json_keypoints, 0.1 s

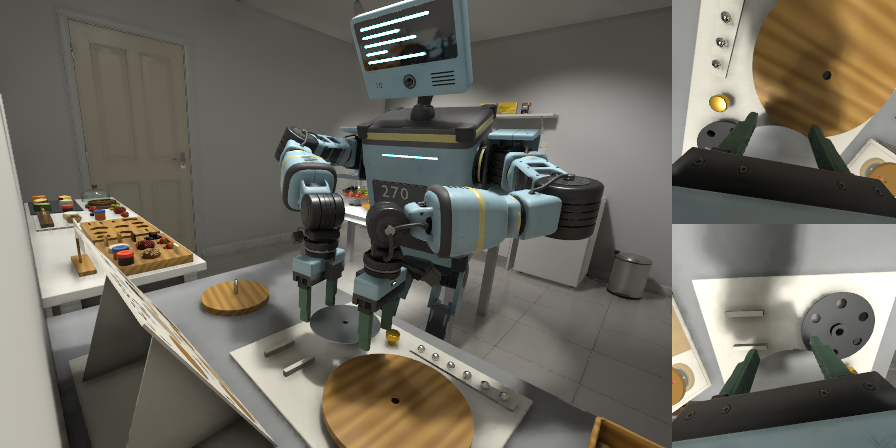R 546 15 900, 0 0 -100, -100 -1 0, 71. L 545 154 900, 0 -1 -100, 100 2 0, 71. Base. Camera 1015 397 1237, -78 -58 -25, -60 80 5
{"right": {"points": [545.5, 14.9, 1019.6, 591.4, 15.5, 899.7, 500.3, 14.4, 899.4]}, "left": {"points": [544.6, 154.8, 1020.4, 590.4, 154.6, 900.4, 499.2, 153.2, 900.3]}, "base": [0.0, 0.0, 0.000]}

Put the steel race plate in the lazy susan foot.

{"right": {"points": [544.3, 19.8, 1022.2, 590.4, 23.8, 902.7, 500.4, 23.0, 901.9]}, "left": {"points": [542.9, 148.1, 1021.8, 587.4, 144.0, 901.7, 497.4, 144.3, 902.1]}, "base": [0.0, -2.5, -0.002]}
